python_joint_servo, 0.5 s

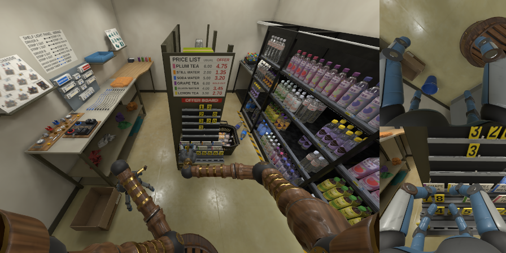R joints 26 51 -115 89 -23 -74 -120, 759 10 130, 92 -1 -38, -27 -71 -65, 52, tips 0 -36 179, 36 0 179, 0 36 179, -36 0 179. L joints 101 -25 -65 121 -24 -108 44, 445 355 98, 0 0 -100, 0 -100 0, 195, tips 0 110 179, 110 0 179, 0 -110 179, -110 0 179. Torso joints 543. Base. Head 0 43. Camera 119 0 973, 73 0 -68, 0 -100 0
right.servo_j([0.457, 0.889, -2.013, 1.561, -0.407, -1.293, -2.100])
right.gripper.move(0.052)
right.move_thumb(0.000, -0.036, 0.179)
right.move_index(0.036, 0.000, 0.179)
right.move_middle(0.000, 0.036, 0.179)
right.move_ring(-0.036, 0.000, 0.179)
left.servo_j([1.756, -0.444, -1.129, 2.117, -0.421, -1.886, 0.764])
left.gripper.move(0.195)
left.move_thumb(0.000, 0.110, 0.179)
left.move_index(0.110, 0.000, 0.179)
left.move_middle(0.000, -0.110, 0.179)
left.move_ring(-0.110, 0.000, 0.179)
torso.move(0.543)
base.move(0.000, 0.000, 0.000)
head.move(-0.001, 0.749)

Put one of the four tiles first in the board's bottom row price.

right.servo_j([0.429, 0.862, -1.999, 1.531, -0.386, -1.286, -2.102])
right.gripper.move(0.053)
right.move_index(0.036, 0.000, 0.178)
right.move_middle(0.000, 0.037, 0.179)
left.servo_j([1.757, -0.444, -1.130, 2.117, -0.421, -1.887, 0.764])
head.move(-0.002, 0.750)
